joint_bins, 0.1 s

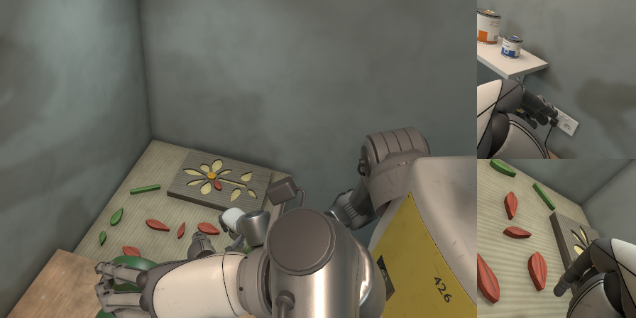R joints -18 24 -21 125 -25 -102 78, 332 -403 90, -12 -10 -99, 46 -89 4, 32, tips 13 17 134, 17 84 136, 7 47 80, -11 43 71. L joints 95 52 -49 128 -120 89 -40, 512 -23 629, 34 -72 -60, -91 -42 0, 104, tips 9 10 133, 25 -112 135, 6 -113 135, -11 -113 131. Torso joints 886. Camera 475 233 1039, -15 -71 -69, -99 13 9

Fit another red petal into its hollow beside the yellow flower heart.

134 127 110 123 119 124 119 79 128 128 128 128 128 128 128 128 128 128 128 128 128 128 128 128 128 128 128 255 128 128 128 128 128 128 128 128 128 128 128 128 127
